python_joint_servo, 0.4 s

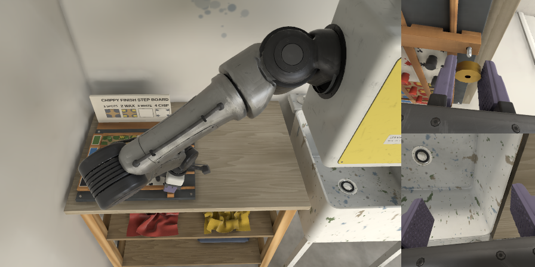R joints -18 23 -20 140 23 -109 22, 221 -185 1028, -2 14 -99, -24 96 14, 94. L joints -48 58 -8 115 18 -63 128, 130 480 901, 1 27 -96, -100 5 0, 29. Torso joints 581. Base. Camera -408 394 1743, 67 -2 -74, -2 -100 0
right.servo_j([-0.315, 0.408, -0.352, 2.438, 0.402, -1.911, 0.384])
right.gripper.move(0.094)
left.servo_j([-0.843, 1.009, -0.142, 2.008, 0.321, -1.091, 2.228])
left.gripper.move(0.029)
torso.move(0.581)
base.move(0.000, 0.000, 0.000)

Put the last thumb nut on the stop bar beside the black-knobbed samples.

left.servo_j([-0.828, 0.998, -0.153, 1.991, 0.316, -1.087, 2.218])
left.gripper.move(0.016)
